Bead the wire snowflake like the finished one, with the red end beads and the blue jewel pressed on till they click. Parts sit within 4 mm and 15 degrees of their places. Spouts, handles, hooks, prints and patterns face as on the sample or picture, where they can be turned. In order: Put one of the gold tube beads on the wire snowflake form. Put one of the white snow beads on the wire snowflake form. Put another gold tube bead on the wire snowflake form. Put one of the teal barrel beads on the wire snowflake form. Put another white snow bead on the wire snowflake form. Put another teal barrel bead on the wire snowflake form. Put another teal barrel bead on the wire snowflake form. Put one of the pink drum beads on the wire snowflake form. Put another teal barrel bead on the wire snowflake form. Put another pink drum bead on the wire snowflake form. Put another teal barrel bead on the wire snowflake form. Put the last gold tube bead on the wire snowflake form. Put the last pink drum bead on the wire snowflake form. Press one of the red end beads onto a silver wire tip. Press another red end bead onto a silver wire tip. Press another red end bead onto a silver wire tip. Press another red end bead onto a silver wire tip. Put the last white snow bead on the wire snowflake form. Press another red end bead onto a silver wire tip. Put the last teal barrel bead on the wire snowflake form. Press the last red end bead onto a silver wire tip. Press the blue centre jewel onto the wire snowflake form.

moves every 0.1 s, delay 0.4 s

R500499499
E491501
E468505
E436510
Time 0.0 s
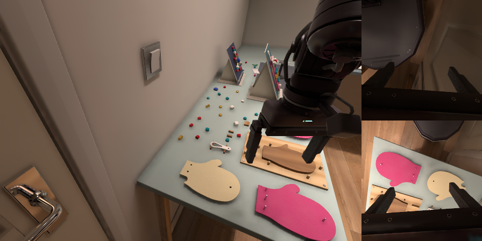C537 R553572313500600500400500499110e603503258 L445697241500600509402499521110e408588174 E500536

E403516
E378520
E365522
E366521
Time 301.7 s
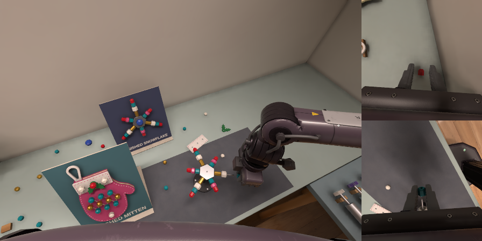C555 R552651297500600500489500401015e619557278 L302668300453588494486500599030e377562262 E502554

hold
R501500499
hold
hold
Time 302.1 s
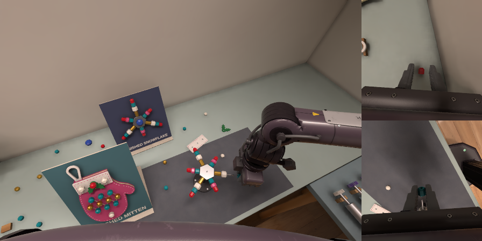C555 R553651298500600500489500401015e619557278 L303668300453588494486500599030e377561261 E502554

hold
hold
hold
hold
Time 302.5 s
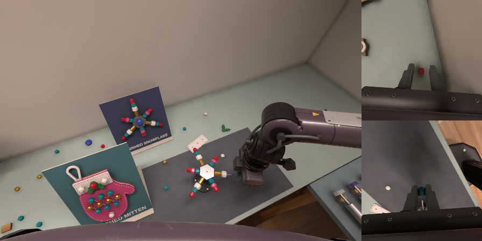C555 R553651298500600500489500401015e619557278 L303668300453588494486500599030e377562261 E502554

hold
hold
hold
hold
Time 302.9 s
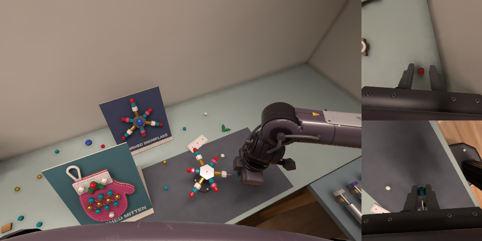C555 R553651298500600500489500401015e619557278 L303668300453588494486500599030e377562261 E502554

hold
hold
hold
hold
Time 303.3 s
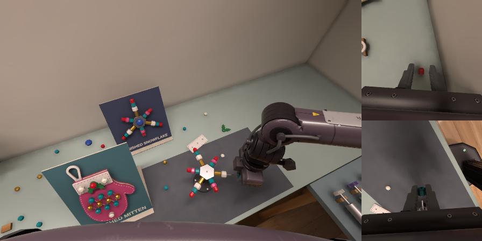C555 R553651298500600500489500401015e619557278 L303668300453588494486500599030e377562261 E502554

hold
hold
hold
hold
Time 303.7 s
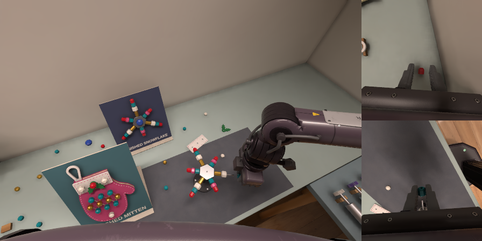C555 R553651298500600500489500401015e619557278 L303668300453588494486500599030e377562261 E502554

hold
hold
hold
hold
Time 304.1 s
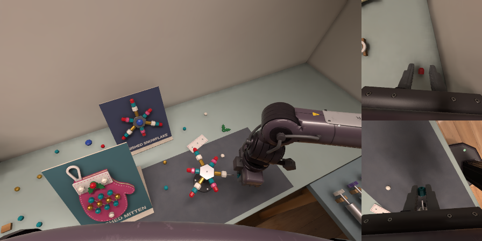C555 R553651298500600500489500401015e619557278 L303668300453588494486500599030e377562261 E502554

hold
hold
hold
hold
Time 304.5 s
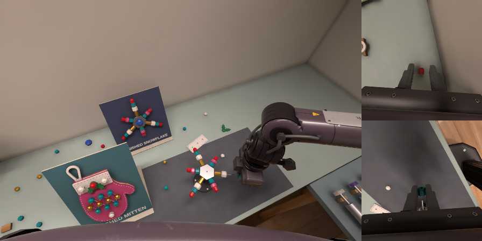C555 R553651298500600500489500401015e619557278 L303668300453588494486500599030e377562261 E502554

hold
hold
hold
hold
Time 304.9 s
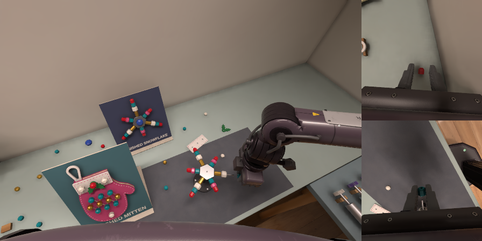C555 R553651298500600500489500401015e619557278 L303668300453588494486500599030e377562261 E502554

hold
hold
hold
hold
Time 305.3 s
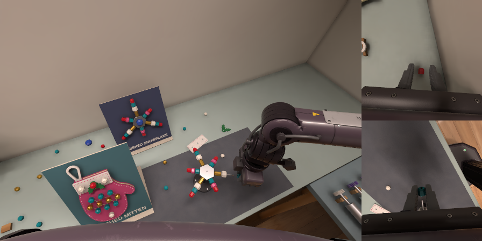C555 R553651298500600500489500401015e619557278 L303668300453588494486500599030e377562261 E502554

hold
hold
hold
hold
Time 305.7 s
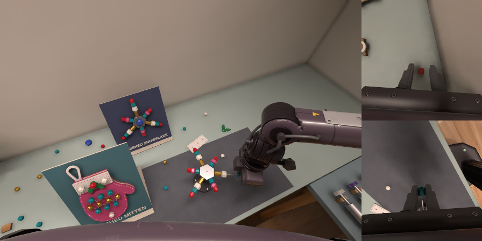C555 R553651298500600500489500401015e619557278 L303668300453588494486500599030e377562261 E502554

hold
hold
hold
hold
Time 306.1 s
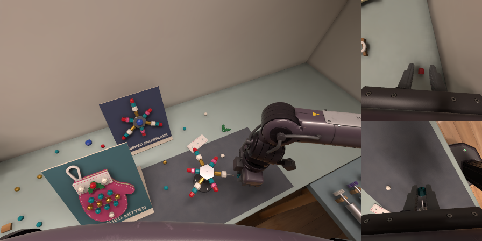C555 R553651298500600500489500401015e619557278 L303668300453588494486500599030e377562261 E502554

hold
hold
hold
hold
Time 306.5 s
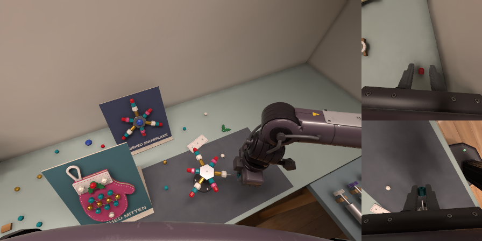C555 R553651298500600500489500401015e619557278 L303668300453588494486500599030e377562261 E502554

hold
L501499499
R499500500 L501503499
R496500500 L501508499
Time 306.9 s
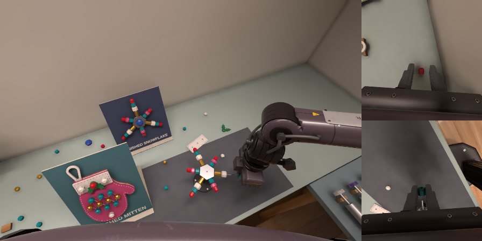C555 R553651298500600500489500401015e619557278 L303668300453588494486500599030e377562261 E502554

R495500500 L501512499
R495499500 L501513499
R495499500 L501510500
R495500500e494497508 L501505499
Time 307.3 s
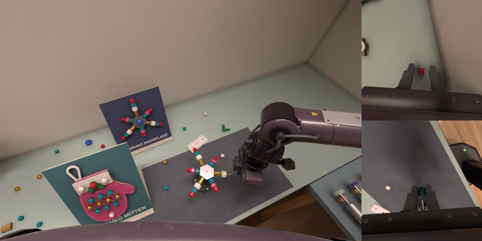C555 R552651298500600500489500401015e619557279 L303670301453588494486500599030e377562262 E502554

R494500500e493494510 L501501499
R493499500e491494511 L501499498500500500470
R492499500
R491500500
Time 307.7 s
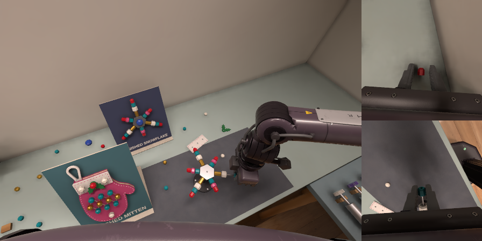C555 R550651298500600500489500401015e617557281 L303675301453588493486500599030e380567265 E502554

R493500499 L502499499
R496500500500500500510
R498500500
hold
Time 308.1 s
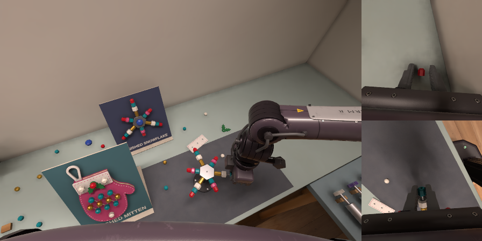C555 R546651299500600500489500401015e614555285 L302675301453588493486500599030e380568265 E502554

hold
hold
hold
hold
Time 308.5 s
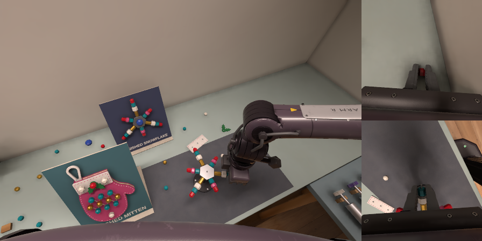C555 R544651299500600500489500401015e612556287 L303676301453588493486500599013e380568265 E502554

hold
hold
hold
hold
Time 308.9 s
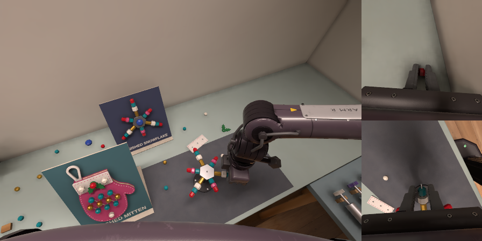C555 R544651299500600500489500401025e611556287 L303676301453588493486500599013e380568265 E502554

hold
hold
hold
hold
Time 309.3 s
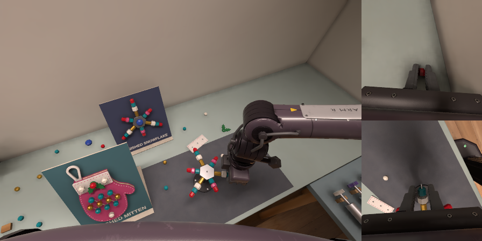C555 R544651299500600500489500401025e612556287 L303676301453588493486500599013e380568265 E502554

hold
hold
hold
hold
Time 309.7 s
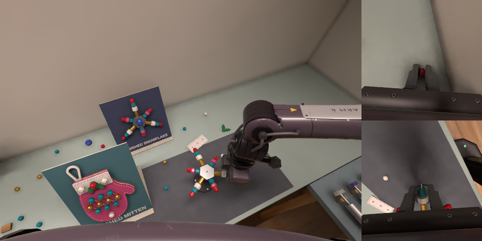C555 R544651299500600500489500401025e612556287 L303676301453588493486500599013e380568265 E502554

hold
hold
hold
hold
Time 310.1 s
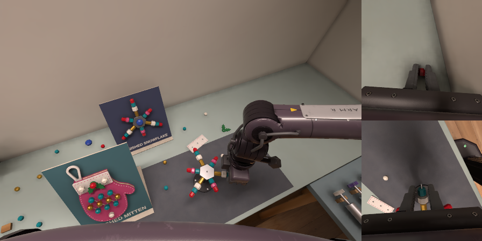C555 R544651299500600500489500401025e612556287 L303676301453588493486500599013e380568265 E502554

hold
hold
R501495499e499494502 L506492499500501500500
R502491499e499489502 L512485499500504500500
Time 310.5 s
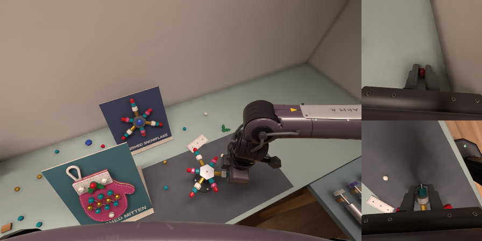C555 R544651299500600500489500401025e612556287 L303676301453588493486500599013e380568265 E502554

R505489501e501486500 L521478498500511499500e483475465
R508487503501500500535 L530473498500517498500
R514487506 L538468499501523497500
R521489511 L546468499500529497500
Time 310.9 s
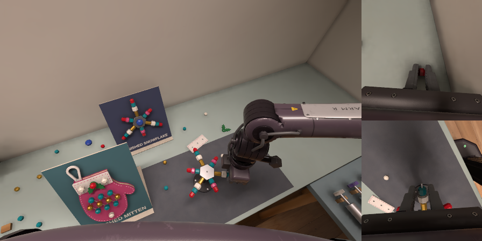C555 R544650299500600500489500401025e612555287 L304674301453588494488500599013e379566264 E502554

R530493517 L549469498499532497500
R538495523 L551471499499533497500
R545496527e515495478 L552475499499534497500
R550497530e514494479 L552479498499534498500
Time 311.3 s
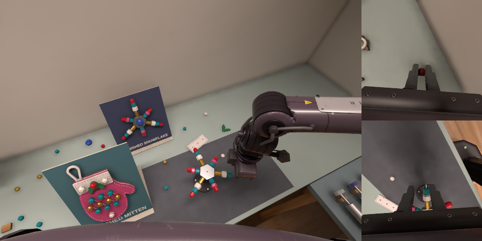C555 R549645302500600501489501401038e614550285 L318662301456589508517500599013e373554244 E502554

R553498532e509497484 L553484497500534499500
R555500532e506497489 L554488498501535500500
R553502531e504500493 L555494499502535500500
R550503530e499501501 L556498501503535500500
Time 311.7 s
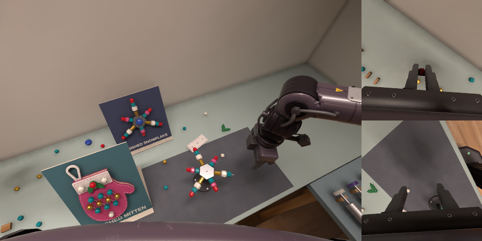C555 R565642313500600500489500401060e621547275 L340650301467591526563500578013e373548221 E502554

R541506525 L556502504504535501500e503495493
R529507518 L556502508505534501500e500498501
R517508509 L555501512505534500500e497502507
R508505504 L553496516505535499500
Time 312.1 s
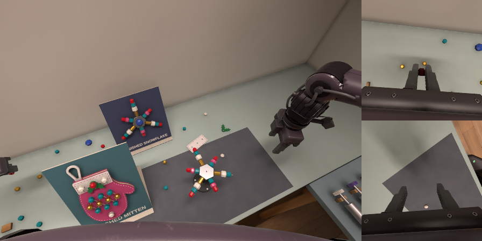C555 R588643327500600500489500401060e625547269 L363646301485590540593500536013e376543209 E502554

R503503501 L551491520505535498500
L549487522504534498500
R500500499 L548482524503533498500
L548479524502533498500
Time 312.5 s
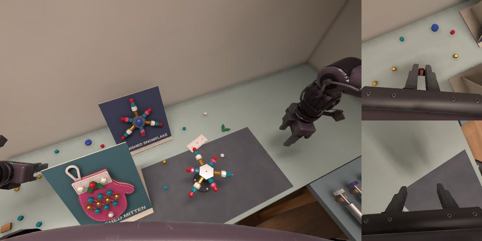C555 R599646334500600500489500401060e624548270 L388646305508587549599500484013e377542208 E502554

L548477523502532498500
L548477522501531498500
L550477520501530499500
L552477518501529499500
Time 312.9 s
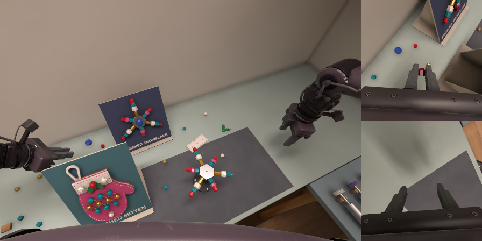C555 R600647335500600500489500401060e624548271 L410640316534584543578500437013e373544219 E502554

L555479514500527499500
L557481511500525500500e513509559
L559485507500522501500e518504559
L561488503500520501500e523503557
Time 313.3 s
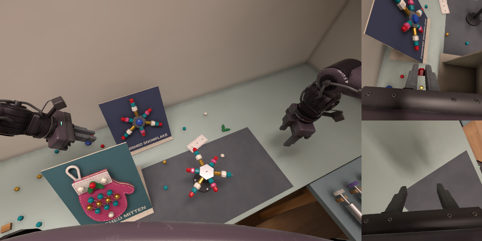C555 R600647334500600500489500401060e624548270 L431630325552582523540500408013e371550237 E502554

L563493498500517501500e527504552
L563497493500513501500e529506547
L562502488501510501500e530506542
L561505485501507501500
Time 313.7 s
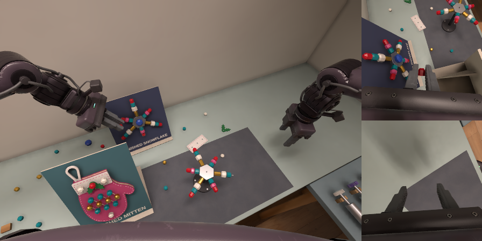C555 R600647334500600500489500401060e624548270 L457623330557582502504500400013e376554262 E502554

L560508483500505501500
L560510481500503501500
L558513479501501502500
L557514478
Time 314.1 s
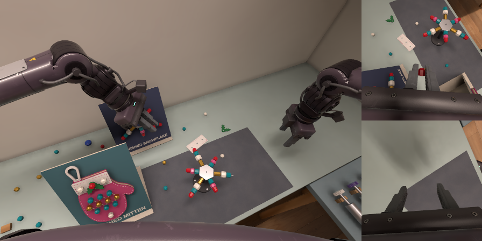C555 R600647334500600500489500401060e624548270 L484623327554583492485500401013e388556282 E502554

L556516476501499501500
L554517475501499502500
L552519474501498502500
L552521473501497502500
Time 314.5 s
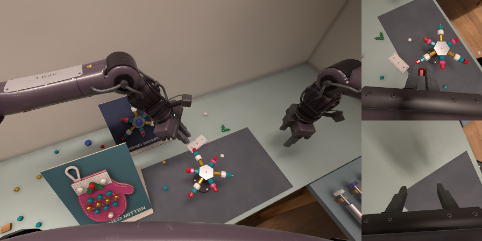C555 R600647334500600500489500401060e624548270 L511628319552585490481500402013e404561296 E502554

L547523474500496501500
L539522476500496501500
L527520480501497501500
L516517485501498501500
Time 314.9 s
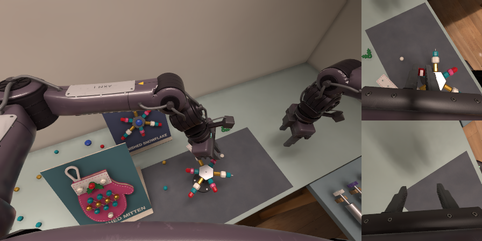C555 R600647334500600500489500401060e623548270 L535636308549587492483500401013e425568305 E502554

L506513491
L500508495500499500500
L498504497
hold
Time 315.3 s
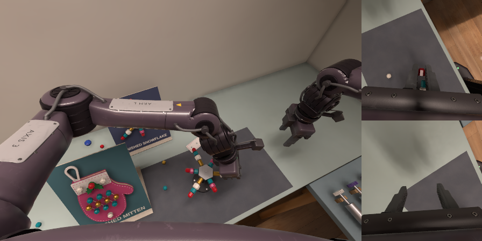C555 R599647334500600500489500401060e623548270 L551646299547588494488500401013e443574306 E502554

hold
hold
hold
L498499499
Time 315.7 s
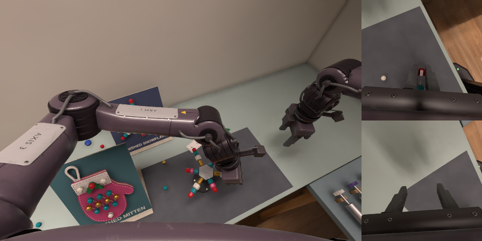C555 R599647334500600500489500401060e623548270 L552650297547588495489500401013e445577305 E502554

R497498499 L496499499
hold
hold
hold
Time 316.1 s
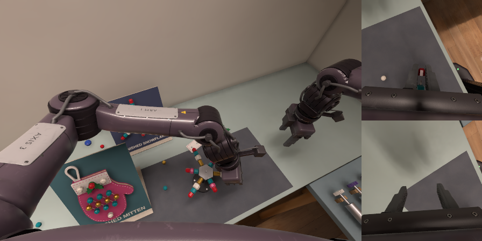C555 R599647334500600500489500401060e623548270 L552650297547588495489500401013e445577305 E502554

hold
R499499498
hold
hold
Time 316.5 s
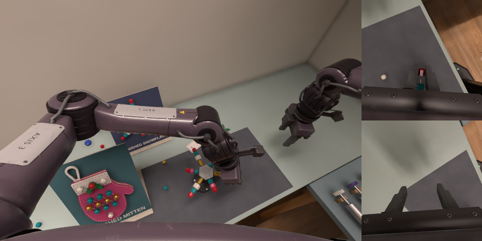C555 R599647334500600500489500401060e623548270 L551649297547588495489500401013e445577305 E502554

hold
hold
hold
L498500500
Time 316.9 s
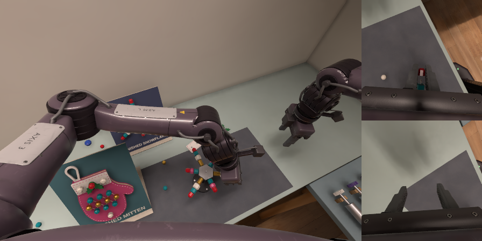C555 R599647334500600500489500401060e623548270 L551649297547588495489500401013e445577305 E502554

R499499499 L496501500
L495501499
L495500499
L495499500
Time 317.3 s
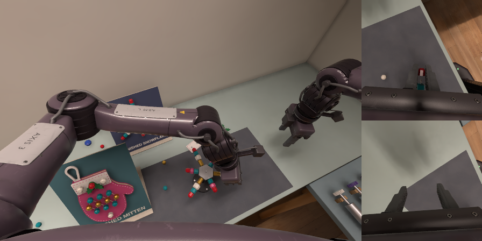C555 R599647334500600500489500401060e623548270 L551649297547588495489500401013e445577305 E502554

L495499500
L495499499
L494500500
L494500500
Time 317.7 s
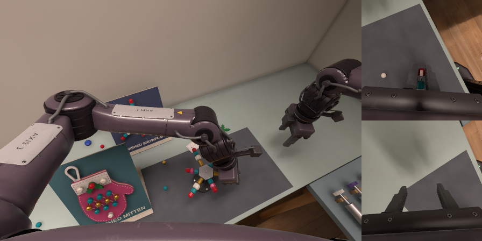C555 R599647334500600500489500401060e623548270 L550650298547588495489500401013e443577305 E502554

L493500500
L492500500
L489500500
L488501501
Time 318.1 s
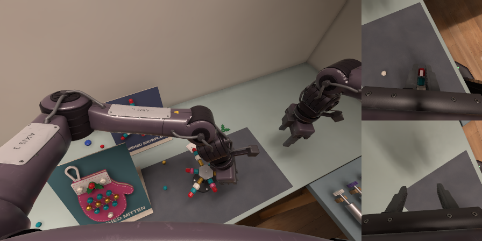C555 R599647334500600500489500401060e623548270 L548650298547588495489500401013e441577305 E502554

L486501501
hold
L485501501
hold
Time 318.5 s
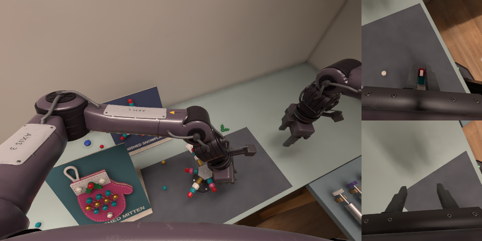C555 R598647334500600500489500401060e622548270 L546650298549587495489500401013e438577305 E502554

hold
hold
hold
hold
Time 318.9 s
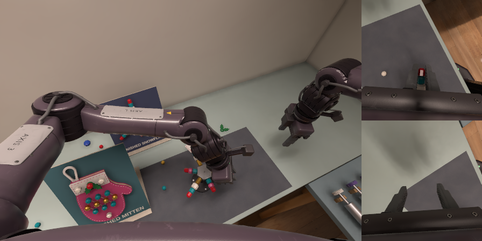C555 R598647334500600500489500401060e621548270 L545650298550586495489500401013e435577305 E502554

hold
L489501501
L492501500
L496501500
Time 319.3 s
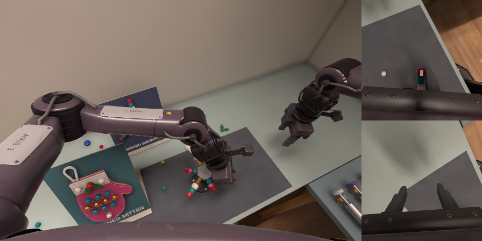C555 R597647334500600500489500401060e621548270 L545650298550586495489500401013e435577305 E502554

L498501500
L500501499
hold
L501501499
